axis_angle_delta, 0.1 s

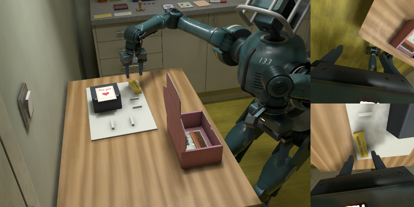R 471 -386 91, -3 -21 -98, 99 -10 -1, 52. L 404 378 181, 0 0 -100, 0 -100 0, 110. Base. Camera 940 852 760, -35 -77 -54, -89 44 -5

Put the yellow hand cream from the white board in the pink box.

right position: 0.1 0.1 -1.6
left position: 0.0 0.0 0.0
base: 0.0 0.0 0.0
